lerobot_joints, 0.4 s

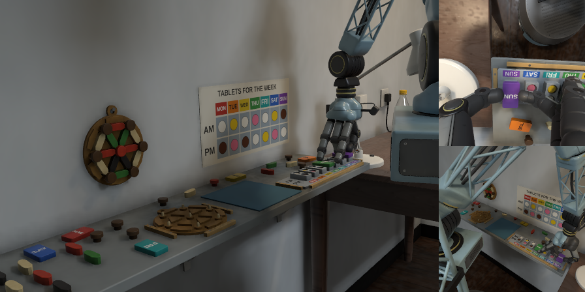R joints 84 38 26 120 -33 30 -104, 317 -485 35, 0 2 -100, 33 94 2, 25, tips 0 -27 158, 30 110 169, 0 22 161, -30 107 171. Torso joints 489. Camera 168 947 340, 37 -91 -19, -93 -37 -4
{"j1.pos": 83.9, "j2.pos": 38.2, "j3.pos": 26.2, "j4.pos": 120.2, "j5.pos": -32.6, "j6.pos": 29.7, "j7.pos": -104.0, "grip.pos": 17, "thumb_x.pos": 0.0, "thumb_y.pos": -26.9, "thumb_z.pos": 158.4, "index_x.pos": 30.3, "index_y.pos": 110.3, "index_z.pos": 168.6, "middle_x.pos": 0.0, "middle_y.pos": 21.7, "middle_z.pos": 160.9, "ring_x.pos": -30.3, "ring_y.pos": 106.6, "ring_z.pos": 170.7, "t1.pos": 489.4}

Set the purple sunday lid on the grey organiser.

{"j1.pos": 83.6, "j2.pos": 38.6, "j3.pos": 25.7, "j4.pos": 120.3, "j5.pos": -33.0, "j6.pos": 29.1, "j7.pos": -103.7, "grip.pos": 7, "thumb_x.pos": 0.0, "thumb_y.pos": -24.9, "thumb_z.pos": 157.4, "index_x.pos": 30.3, "index_y.pos": 119.6, "index_z.pos": 161.8, "middle_x.pos": 0.0, "middle_y.pos": 18.7, "middle_z.pos": 158.8, "ring_x.pos": -30.3, "ring_y.pos": 116.2, "ring_z.pos": 164.1, "t1.pos": 489.4}
